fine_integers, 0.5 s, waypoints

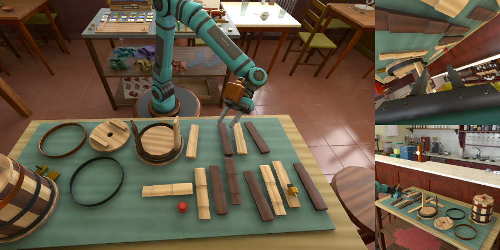R 509 499 132, 86 -30 -41, 42 87 25, 46. Base. Camera 1002 485 661, -62 -18 -76, -32 95 3
50866,49884,13219,6032,19000,-388,4593,0,0,0

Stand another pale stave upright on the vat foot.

41238,54593,9974,-973,17320,1719,4593,2,11,-1
